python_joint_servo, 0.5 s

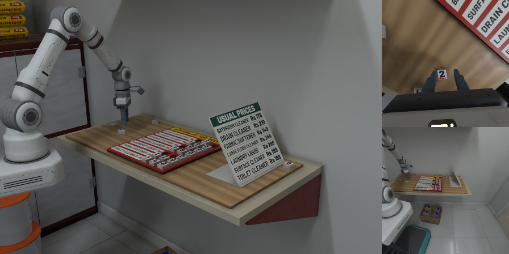R joints -25 32 107 -1 41 58, 531 213 937, 1 -1 -100, -55 -84 0, 42. Torso joints 526. Base. Camera -110 -1522 1501, 47 82 -31, 86 -50 -1
arm.servo_j([-0.429, 0.560, 1.868, -0.016, 0.708, 1.019])
arm.gripper.move(0.042)
torso.move(0.526)
base.move(0.000, 0.000, 0.000)

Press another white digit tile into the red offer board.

arm.servo_j([-0.473, 0.598, 1.885, -0.004, 0.647, 1.007])
